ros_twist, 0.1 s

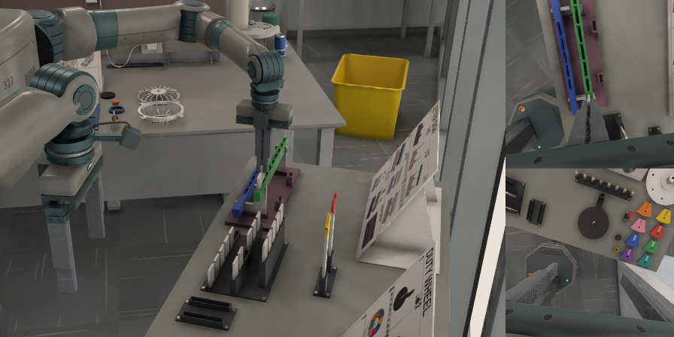R 363 -381 333, 0 0 -100, 0 -100 0, 128. L 586 297 150, 0 0 -100, 99 -16 0, 4. Base. Camera 682 -1197 921, -7 88 -46, 100 9 2

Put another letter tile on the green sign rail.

right_twist: {linear: {x: 0.000, y: 0.000, z: 0.000}, angular: {x: 0.00, y: 0.00, z: 0.00}}
right_gripper: {position: 0.128}
left_twist: {linear: {x: -0.002, y: 0.004, z: -0.037}, angular: {x: 0.00, y: 0.00, z: 0.00}}
left_gripper: {position: 0.000}
cmd_vel: {linear: {x: 0.000, y: 0.000}, angular: {z: 0.00}}
